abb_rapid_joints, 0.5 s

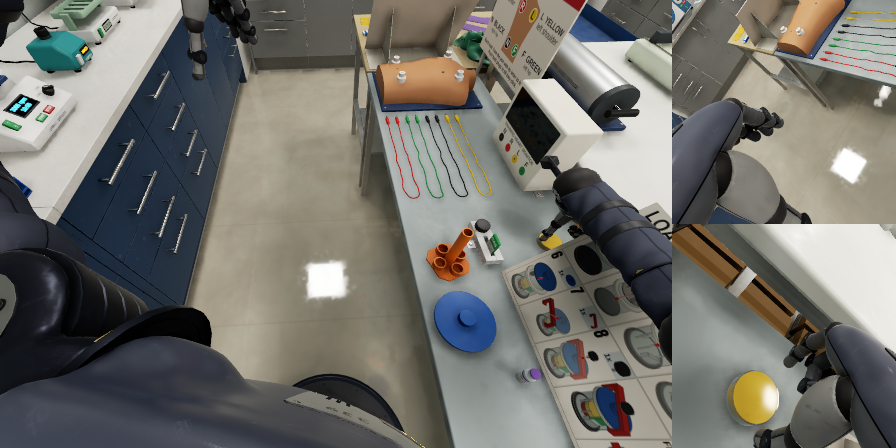R joints 63 21 -71 45 29 -78 89, 697 -319 50, -4 -3 -100, 49 -87 0, 45, tips 15 5 125, 15 88 125, 6 44 74, -10 40 66, -21 39 60. L joints 91 77 -51 117 85 -97 37, 447 358 454, 0 0 -100, -100 0 0, 96, tips 15 12 123, 21 -106 124, 4 -106 125, -13 -107 122, -28 -104 102. Torso joints 730. Base. Camera 115 30 650, 52 24 -82, 42 -91 0
T_ROB_R: MoveAbsJ [63.4,21.4,-71.5,45.2,28.8,-78.4,89.5], vmax, fine, tool0;
T_ROB_R: g_MoveTo 45.3;
T_ROB_R: Set_thumb [14.7,5.4,124.6];
T_ROB_R: Set_index [14.7,87.8,125.1];
T_ROB_R: Set_middle [6.4,43.6,74.5];
T_ROB_R: Set_ring [-9.9,40.4,66.2];
T_ROB_R: Set_little [-21.4,39.1,59.8];
T_ROB_L: MoveAbsJ [91.3,76.9,-50.9,117.1,85.1,-97.1,37.2], vmax, fine, tool0;
T_ROB_L: g_MoveTo 96.0;
T_ROB_L: Set_thumb [15.1,12.0,123.1];
T_ROB_L: Set_index [21.1,-105.7,124.2];
T_ROB_L: Set_middle [4.0,-106.2,125.3];
T_ROB_L: Set_ring [-12.5,-106.9,121.5];
T_ROB_L: Set_little [-28.1,-104.4,102.2];
Set_torso [730.2];
Set_base [0.0,0.0,0.0];

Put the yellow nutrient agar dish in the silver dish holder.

T_ROB_R: MoveAbsJ [61.7,18.5,-71.5,38.9,27.7,-74.2,89.6], vmax, fine, tool0;
T_ROB_R: g_MoveTo 45.0;
T_ROB_R: Set_thumb [14.7,5.4,124.2];
T_ROB_R: Set_index [14.7,88.0,125.1];
T_ROB_R: Set_middle [6.4,43.7,74.6];
T_ROB_R: Set_ring [-10.0,40.5,65.8];
T_ROB_R: Set_little [-21.1,39.3,59.5];
